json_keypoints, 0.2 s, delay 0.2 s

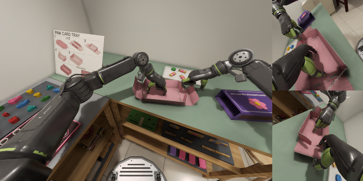R 466 -305 849, 3 4 -100, 30 95 4, 32, tips 16 15 108, 15 81 111, 6 44 74, -10 40 66, -22 39 60. L 470 -119 815, 1 0 -100, 18 98 0, 55, tips 15 0 125, 13 -95 125, 6 -44 73, -10 -41 65, -21 -39 58. Base. Head 0 45. Camera 100 -2 1206, 71 0 -70, 0 -100 0
{"right": {"points": [463.2, -309.4, 969.0, 458.5, -329.4, 848.0, 474.2, -280.3, 850.3], "thumb": [15.5, 15.5, 108.0], "index": [15.0, 80.6, 111.3], "middle": [6.2, 43.5, 74.5], "ring": [-9.8, 39.9, 65.9], "little": [-21.6, 39.1, 59.7]}, "left": {"points": [468.4, -119.5, 935.0, 476.2, -82.5, 815.1, 463.1, -155.9, 814.8], "thumb": [15.2, 0.2, 124.6], "index": [13.5, -95.0, 124.8], "middle": [6.2, -43.7, 72.9], "ring": [-9.9, -40.7, 64.8], "little": [-21.0, -39.4, 58.3]}, "base": [0.0, 0.0, 0.000], "head": [0.000, 0.784]}

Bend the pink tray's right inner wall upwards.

{"right": {"points": [465.2, -303.8, 968.4, 460.4, -322.8, 847.3, 475.9, -274.2, 849.8], "thumb": [16.6, 15.9, 109.9], "index": [15.6, 80.4, 110.8], "middle": [6.2, 43.6, 74.6], "ring": [-9.8, 39.9, 66.0], "little": [-21.4, 39.1, 59.8]}, "left": {"points": [468.7, -119.5, 917.5, 476.0, -80.8, 798.4, 462.8, -152.7, 796.6], "thumb": [15.0, -0.2, 124.8], "index": [15.1, -93.9, 125.4], "middle": [6.3, -43.7, 72.5], "ring": [-9.9, -40.8, 64.2], "little": [-20.7, -39.5, 58.3]}, "base": [0.0, -0.1, -0.001]}
